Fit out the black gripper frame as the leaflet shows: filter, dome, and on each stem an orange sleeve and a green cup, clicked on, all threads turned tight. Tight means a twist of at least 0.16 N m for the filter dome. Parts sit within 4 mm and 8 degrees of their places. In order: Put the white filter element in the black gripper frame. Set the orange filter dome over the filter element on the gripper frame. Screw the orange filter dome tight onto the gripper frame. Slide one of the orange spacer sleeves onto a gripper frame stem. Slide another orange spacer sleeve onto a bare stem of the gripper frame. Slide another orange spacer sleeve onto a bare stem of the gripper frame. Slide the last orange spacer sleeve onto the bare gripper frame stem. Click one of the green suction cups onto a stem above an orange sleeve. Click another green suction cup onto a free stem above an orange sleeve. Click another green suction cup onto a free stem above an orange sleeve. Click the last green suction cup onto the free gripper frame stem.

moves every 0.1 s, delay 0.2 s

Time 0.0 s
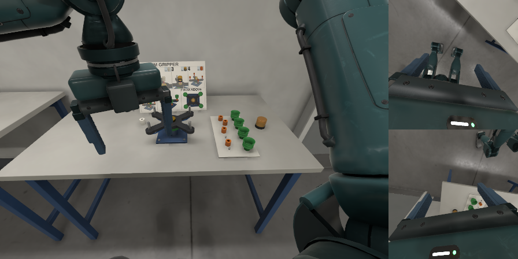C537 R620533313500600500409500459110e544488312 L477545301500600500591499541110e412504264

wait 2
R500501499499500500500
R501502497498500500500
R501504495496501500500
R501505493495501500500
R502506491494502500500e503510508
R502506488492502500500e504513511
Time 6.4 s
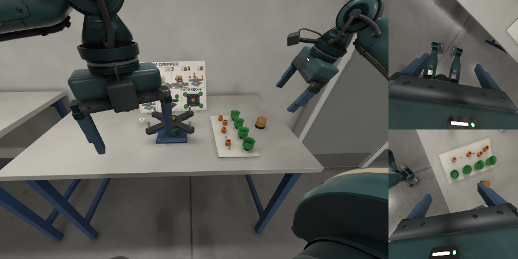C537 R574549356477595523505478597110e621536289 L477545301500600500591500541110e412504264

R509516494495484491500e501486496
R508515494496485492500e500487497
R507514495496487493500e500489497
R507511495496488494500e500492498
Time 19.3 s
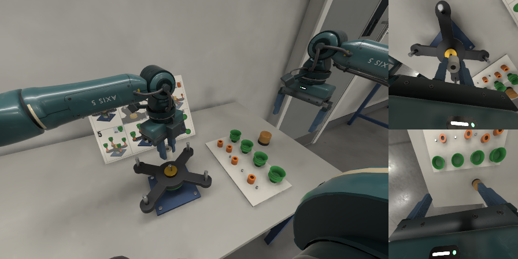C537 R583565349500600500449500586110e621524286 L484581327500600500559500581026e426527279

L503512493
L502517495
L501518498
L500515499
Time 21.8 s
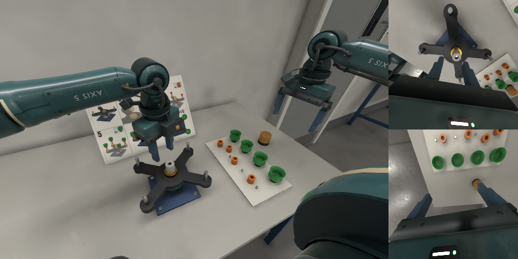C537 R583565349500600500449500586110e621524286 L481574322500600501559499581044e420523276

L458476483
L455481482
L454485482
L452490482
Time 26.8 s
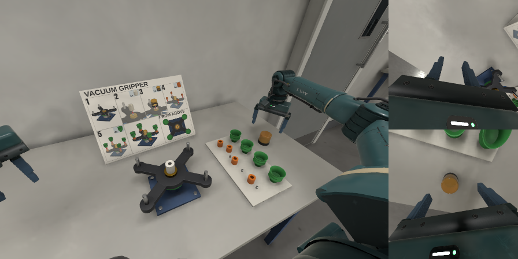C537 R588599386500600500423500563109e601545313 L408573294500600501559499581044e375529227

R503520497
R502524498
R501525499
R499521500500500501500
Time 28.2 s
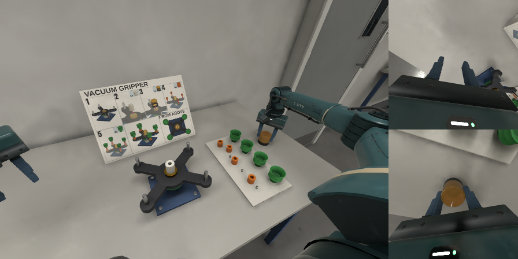C537 R589612385500600500422500563049e602549312 L408573294500600501559499581044e375529227

R470467483500485500500
R462469478500483500500
R457473475499482500500
R455477474499481500500
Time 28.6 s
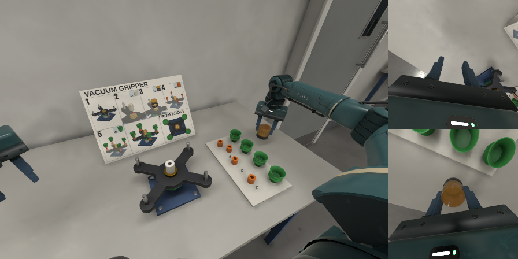C537 R583601382500600501416500554049e605545310 L408573294500600501559499581044e375529227

R454480474499481500500
R454481473499481500500
R453482473499481501500
R453484473500481501500
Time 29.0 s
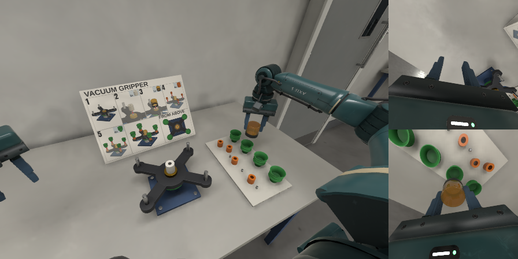C537 R562589370501600500403500526049e605544310 L408573294500600500559499581044e375529227

R452485473500482500500e484497513
R452486473500482500500e479496516
R452487473499481500500e478496516
R453488473499481500500e473499517
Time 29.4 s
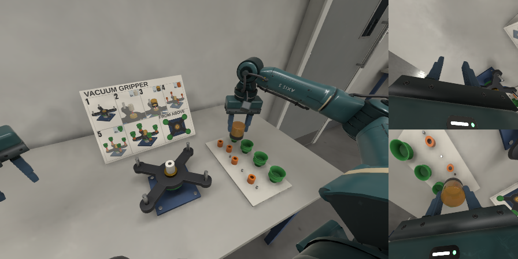C537 R542582359500600501400500499049e600543314 L408573294500600501559500581044e375529227

R453488473500482500500e471496517
R452489472500482501500e468489517
R452490472499481501500e466488516
R452490473499481500500e463483514 Le500498500
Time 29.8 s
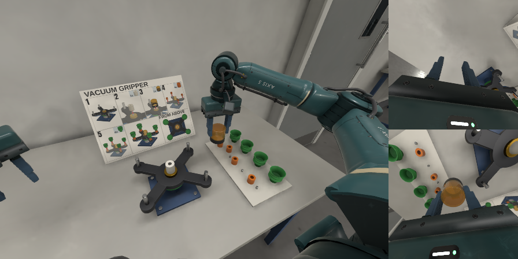C537 R522577348501600500404501472049e589541322 L408572294500600501559499581044e375529227

R452493472500482500500e461483512
R452493473500482500500e459489510
R457495476499481501500e460496508
R465498480500482501500
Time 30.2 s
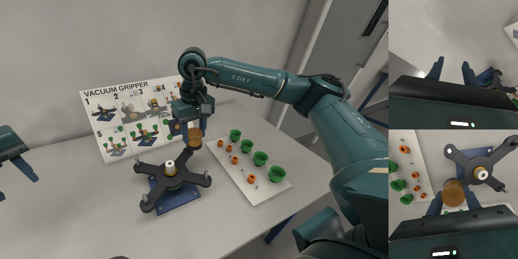C537 R501573336501600500415501447049e573534328 L408572294500600500559500581044e375529227

R476504486500485501500
R486509492500488500500
R494507497500493500500
R498504499500497500500
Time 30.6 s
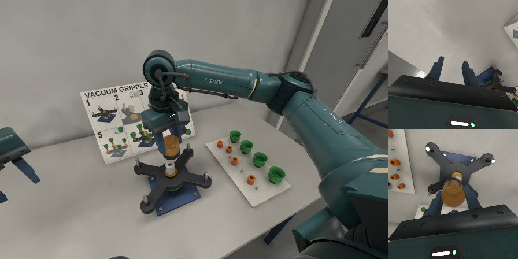C537 R486574327500600500432500427049e558535330 L408574294500600501559499581044e375530227

R500502500
hold
hold
hold
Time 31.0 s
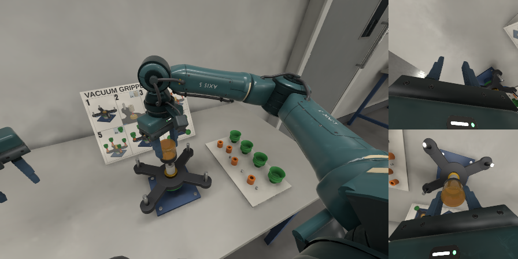C537 R484576327500600500437500422049e557536330 L408574294500600501559499581044e374530227

R501502498
R501506496
R501512496
R501518497
R501523499
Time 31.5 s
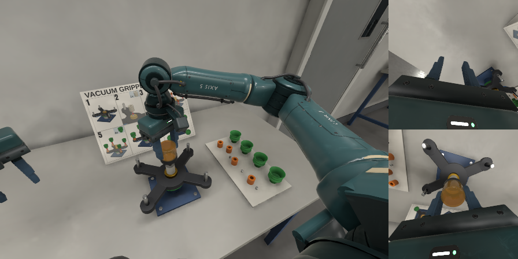C537 R484577326500600500437500422049e557537330 L408574294500600501559499581044e374530227

R501524500
R500520500
R500516500
R500511500
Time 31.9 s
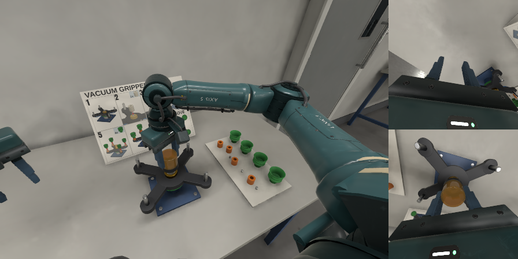C537 R485586325501600500437500422049e558541330 L408574294500600501559499581044e374530227

R500508500
R500506499
R500506499
hold
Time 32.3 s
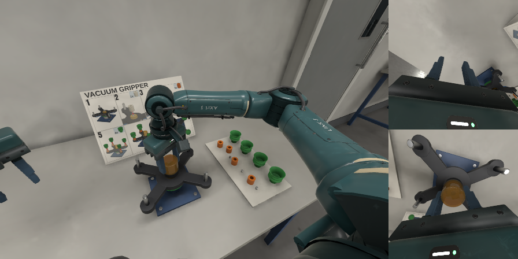C537 R485591325500600500437500422049e558544330 L408574294500600501559499581044e374530227

hold
R500502500499508500500
R500502500499518500500
R500502500500533500500
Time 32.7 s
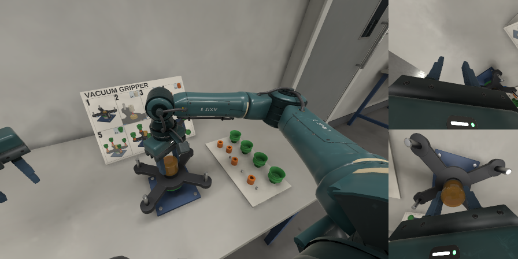C537 R485592326500600501437501422049e558544330 L408574294500600501559499581044e374530227

R500502500500547500500
R500502500500554500500
R500502500500556500500
R500502500500556500500
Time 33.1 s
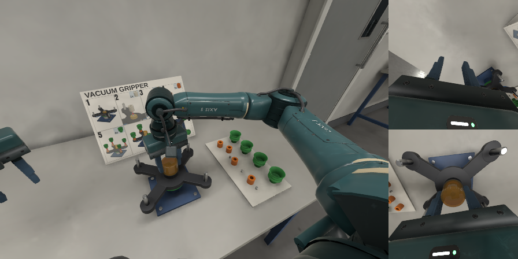C537 R485592326500600500410500457049e558544330 L408574294500600501559499581044e374530227

R499502499500556500500
R499502499500556500500
R499502499500556499500
R499502500500555499500
